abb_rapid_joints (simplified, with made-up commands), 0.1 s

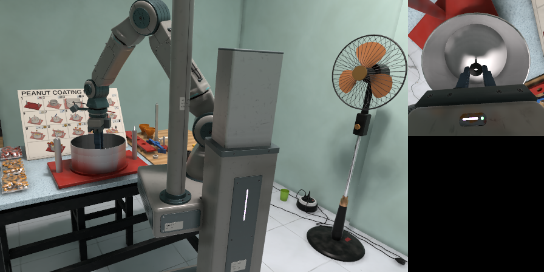R joints -68 27 -23 116 15 40 -39, 351 338 95, 1 0 -100, 96 -27 1, 29. Torso joints 401. Base. Camera -785 360 489, 89 -36 -29, -35 -93 7
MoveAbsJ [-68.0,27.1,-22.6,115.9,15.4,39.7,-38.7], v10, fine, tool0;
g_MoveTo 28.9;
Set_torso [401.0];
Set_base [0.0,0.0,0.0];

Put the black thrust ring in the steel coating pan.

MoveAbsJ [-67.0,28.9,-21.4,116.5,16.4,37.2,-39.5], v150, fine, tool0;
g_MoveTo 0.4;
